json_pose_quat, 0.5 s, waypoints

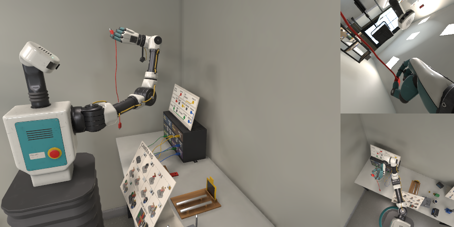R 378 -326 833, 56 76 32, -82 58 5, 8, tips 18 30 107, 19 61 109, 6 45 63, -10 43 56, -22 42 51. Base. Camera -931 -240 824, 90 -28 -33, -30 -95 -2
{"arm": {"position": [0.378, -0.326, 0.833], "rotation": [0.714, -0.250, 0.529, 0.386], "gripper": 0.008, "thumb": [0.018, 0.030, 0.107], "index": [0.019, 0.061, 0.109], "middle": [0.006, 0.045, 0.063], "ring": [-0.010, 0.043, 0.056], "little": [-0.022, 0.042, 0.051]}, "base": [0.000, 0.000, 0.000]}

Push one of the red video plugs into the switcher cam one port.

{"arm": {"rotation": [0.713, -0.250, 0.529, 0.386], "gripper": 0.000, "thumb": [0.020, 0.049, 0.097], "index": [0.022, 0.042, 0.096], "little": [-0.021, 0.041, 0.052]}, "base": [0.088, 0.067, -0.234]}
